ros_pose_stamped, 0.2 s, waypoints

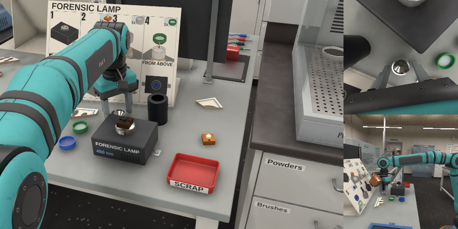R 674 389 24, 0 0 -100, -96 28 0, 59. Camera 156 -203 561, 65 50 -57, 62 -79 2
pose: {position: {x: 0.6741, y: 0.3886, z: 0.0237}, orientation: {x: 0.601, y: -0.799, z: 0.001, w: 0.002}}
gripper: {position: 0.0590}

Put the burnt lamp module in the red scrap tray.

pose: {position: {x: 0.6685, y: 0.3799, z: 0.0636}, orientation: {x: 0.546, y: -0.837, z: 0.001, w: 0.003}}
gripper: {position: 0.0576}
